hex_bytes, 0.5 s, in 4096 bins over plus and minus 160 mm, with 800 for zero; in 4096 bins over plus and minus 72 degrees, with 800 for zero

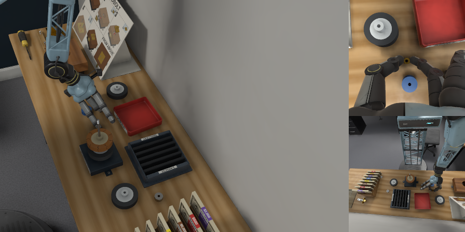R -196 1119 1068, 49 85 17, 33 0 -95, 13, tips 0 -19 175, 30 120 161, 0 17 178, -30 117 164. Camera 1944, 7 74 67, 100 -9 0

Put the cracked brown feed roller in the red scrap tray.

97381B5957CD801855BC780073381080080C7FD8008C78048008407CD
